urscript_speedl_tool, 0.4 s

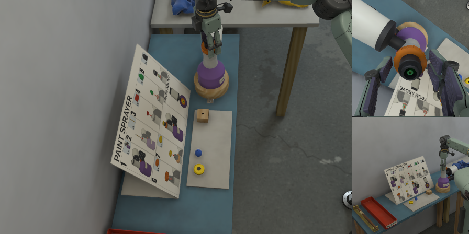R -1 911 830, 1 100 0, 42 0 -91, 63. Base. Camera 1143, -11 85 52, 99 12 0

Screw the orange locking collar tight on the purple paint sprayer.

speedl(in_tool([0.000, 0.000, -0.002, 0.01, 0.00, -2.06]), a=5)
rq_move(121)
set_base([0.000, 0.000, 0.000])
